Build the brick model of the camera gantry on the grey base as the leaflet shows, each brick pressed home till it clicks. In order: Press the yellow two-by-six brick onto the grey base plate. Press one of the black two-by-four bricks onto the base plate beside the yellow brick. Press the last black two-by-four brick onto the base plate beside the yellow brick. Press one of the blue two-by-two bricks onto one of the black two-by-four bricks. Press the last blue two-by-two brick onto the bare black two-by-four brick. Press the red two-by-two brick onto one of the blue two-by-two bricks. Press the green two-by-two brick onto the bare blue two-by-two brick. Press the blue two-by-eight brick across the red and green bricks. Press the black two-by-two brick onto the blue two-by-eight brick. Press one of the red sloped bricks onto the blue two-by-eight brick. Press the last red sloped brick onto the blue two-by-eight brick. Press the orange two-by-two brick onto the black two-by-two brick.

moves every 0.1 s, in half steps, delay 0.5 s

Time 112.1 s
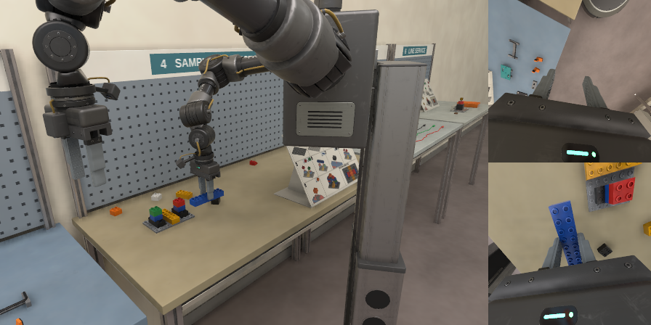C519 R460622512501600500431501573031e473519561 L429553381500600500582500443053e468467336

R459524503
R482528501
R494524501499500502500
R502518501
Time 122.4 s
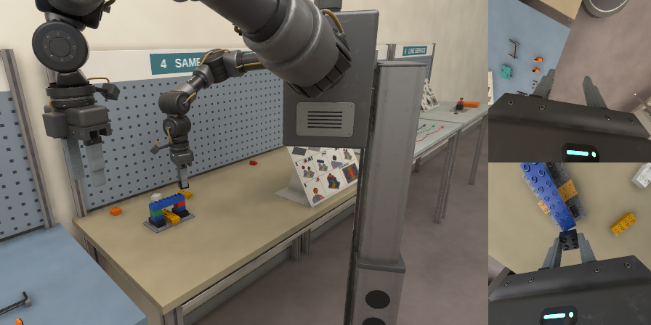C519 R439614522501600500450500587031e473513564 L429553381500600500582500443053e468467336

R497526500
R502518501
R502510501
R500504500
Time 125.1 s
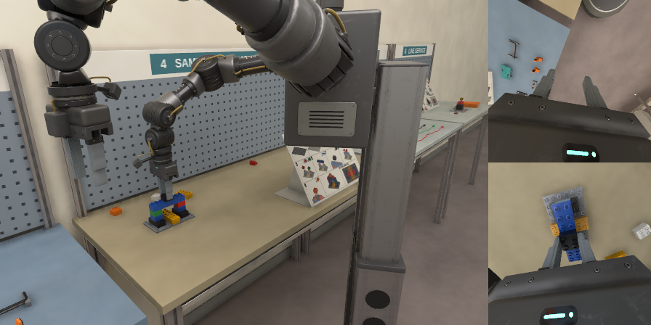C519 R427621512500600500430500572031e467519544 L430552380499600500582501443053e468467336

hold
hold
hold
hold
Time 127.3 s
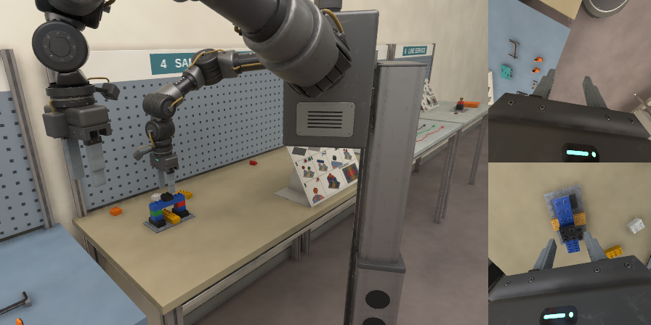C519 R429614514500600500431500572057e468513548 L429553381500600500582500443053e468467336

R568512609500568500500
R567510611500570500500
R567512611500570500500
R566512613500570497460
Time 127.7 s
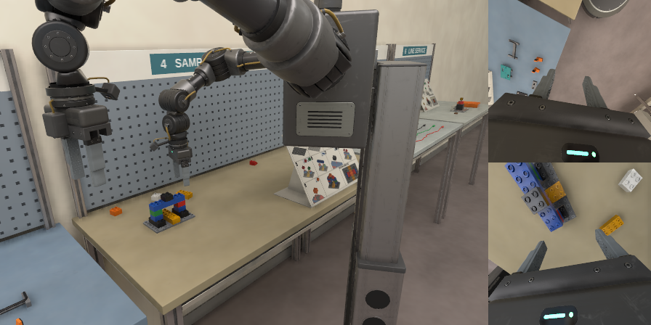C519 R440614534500600500456500590094e475512568 L429553381500600500582500443053e468467336

R567512614500568497500e585500569
R567512611500568500500
R567512611502568501500
R566510610500568500500
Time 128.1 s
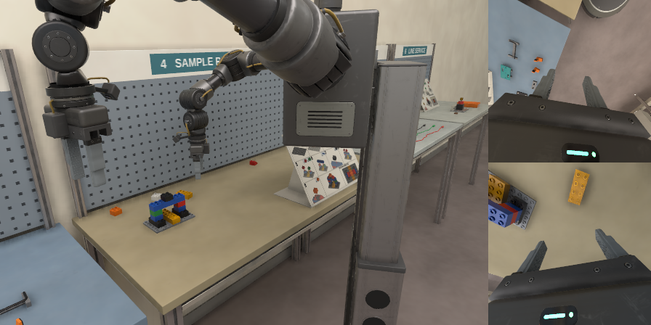C519 R454616556499600500505500600094e490514589 L429553381500600500582500443053e468467336

R567512611500568500500
R567512611500568500500
R566512610500568500500e577498526
R567512611501570498500e569496520
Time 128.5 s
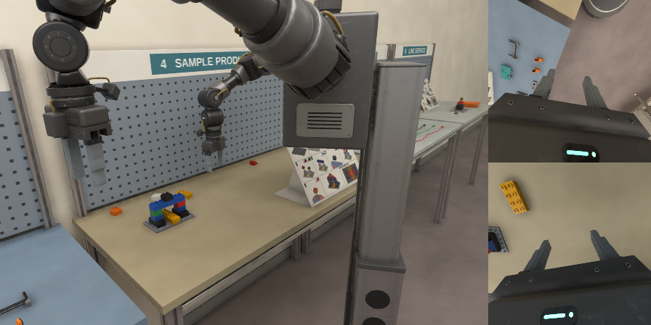C519 R467619580500600500552500585070e509515604 L429553381500600500582500443053e468467336

R567512611501570498500e560498515
R566512610500568500500
R566512610502568501500
R566512610502568501500
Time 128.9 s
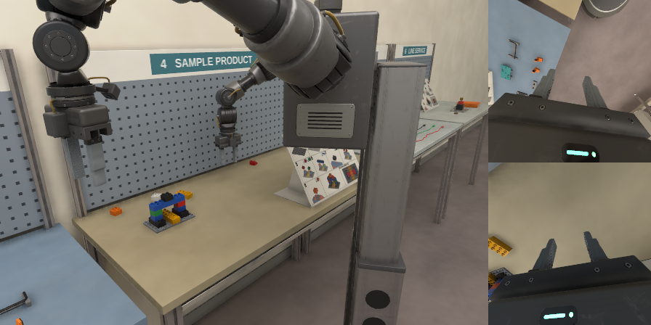C519 R481622603500600499586501551054e528517613 L430553381500600500582500443053e469467336

R566512610501566498500
R566512610501564498500
R557518598500550500500
R549524583502532501500
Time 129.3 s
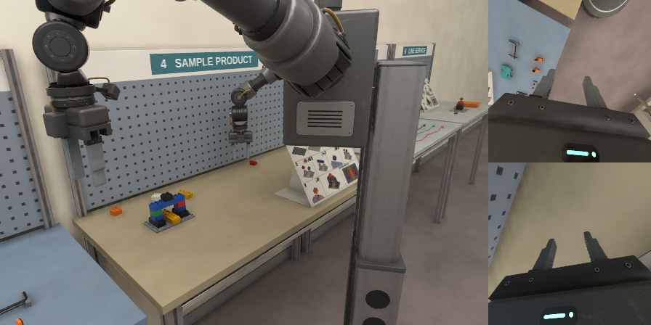C519 R495624626500600499600500502054e541516617 L429553381500600500582500443053e468467336

R530524552502514501500
R515522525501506498500
R505514507
R500508500
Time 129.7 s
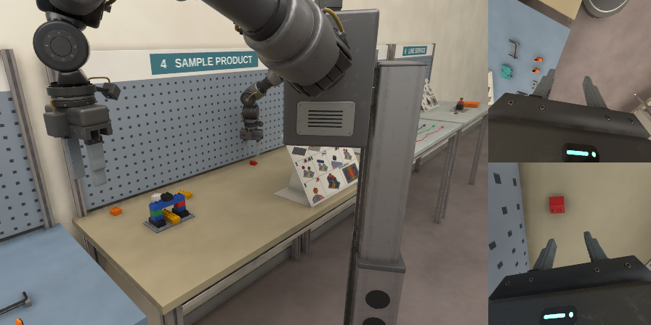C519 R508627649500600500590500457054e546519617 L430553381500600500582500443053e468467336

hold
hold
hold
R502500501502500501540
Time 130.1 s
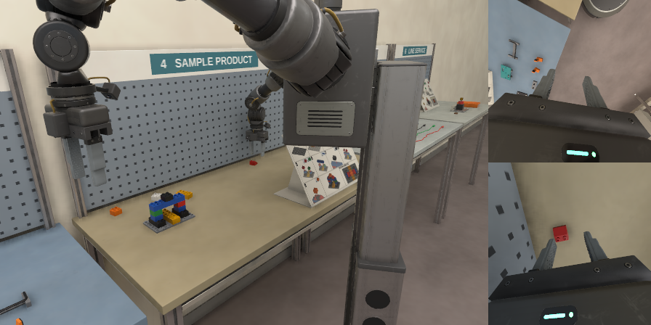C519 R514632658500600499585500448054e543525616 L430553381500600500582500443053e468467336

hold
R500500500500500500500
hold
hold
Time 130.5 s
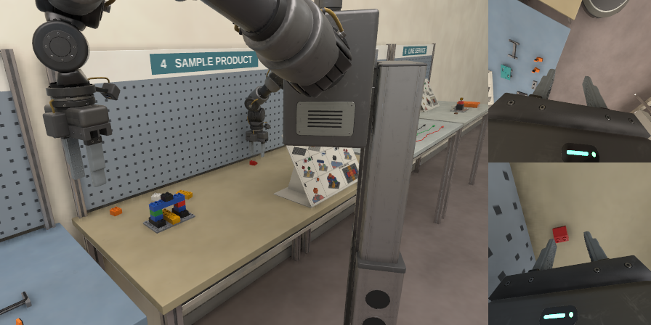C519 R514632658500600500585500448054e542526615 L429553381500600500582500443053e468467336

hold
hold
hold
R500502500
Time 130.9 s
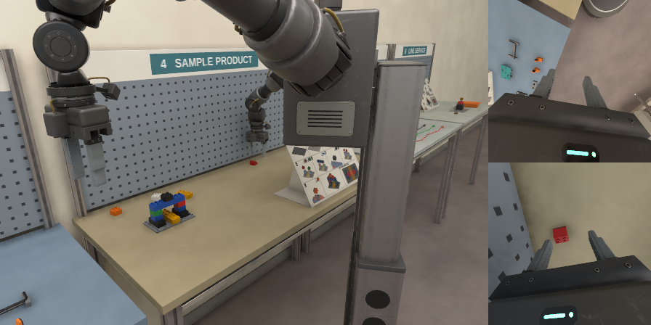C519 R514632658500600500585500448076e543526616 L430553381500600500582500443053e468467336

R498506499
R497514497
R495524496
R497532497500502500500
R500536497
R500530500
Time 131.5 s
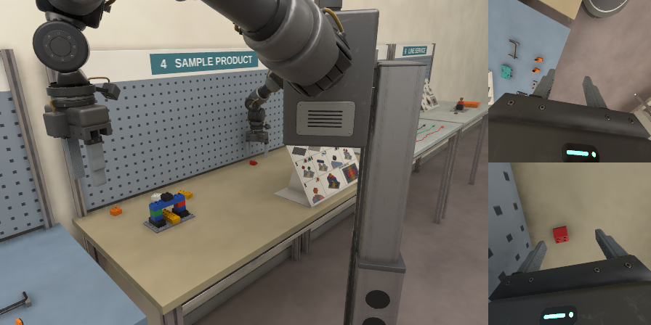C519 R514633659500600500585500448094e542526615 L430553381500600500582500443053e468467336

R500520500
R502512501500500500460
R500506500500500500460
R500504500500500500460
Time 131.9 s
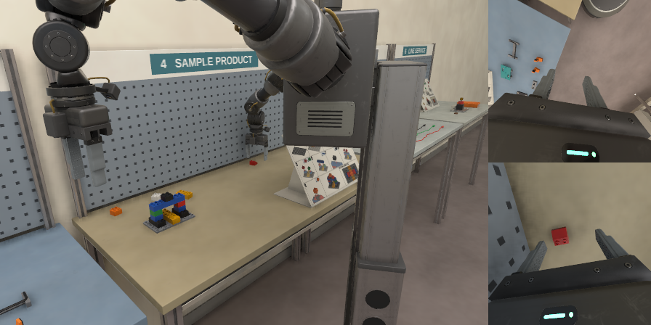C519 R513637658500600500585500447094e540530614 L429553381500600500582500443053e468467336

R500502500500500500460
R500500500500500500460
R500498500500500500460
R500492500500500500460
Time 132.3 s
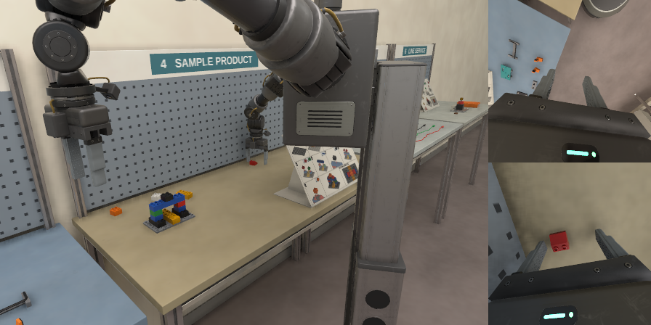C519 R513642658500600500585500447094e537535612 L429553381500600500582500443053e468467336

R501482498500500500469
R501470498
R500458500
R500464500
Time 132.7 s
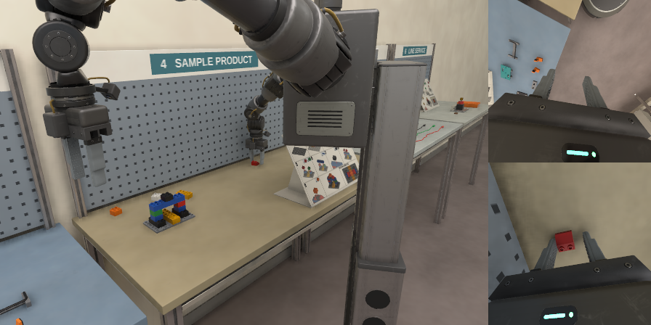C519 R513643658500600500585500447042e537535612 L429553381500600500582500443053e468467336

R500480500
hold
hold
hold
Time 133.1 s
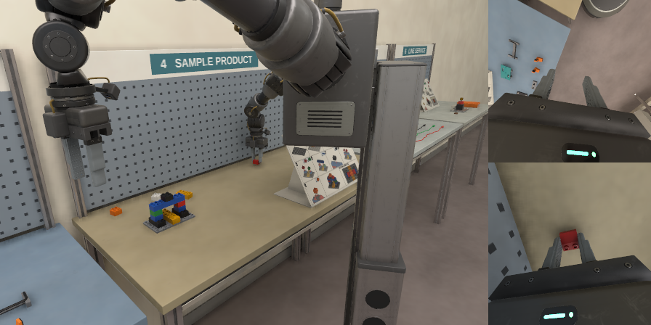C519 R513639658500600500585500447031e539532613 L429553381500600500582500443053e468467336

hold
R496496492
R489494478
R476490457e514472509
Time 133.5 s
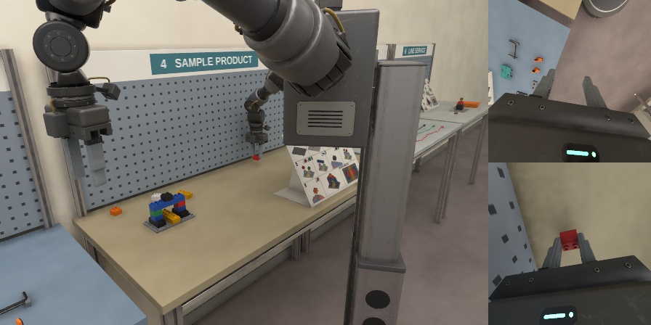C519 R513634658500600500585500447031e541528615 L430553381500600500582500443053e468467336

R462486433500502500500
R448482409500504500500
R439478394500504500500
R435478386500506500500
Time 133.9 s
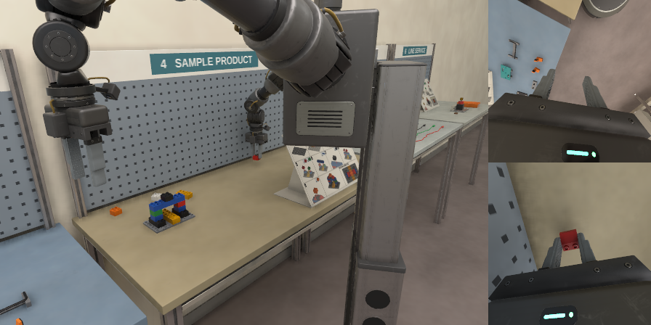C519 R513634657500600500585500447031e541528615 L429553381500600500582500443053e468467336

R434478385500506500500
R434480385497506500500
R434480387497506500500
R434478387498506499500e442502486
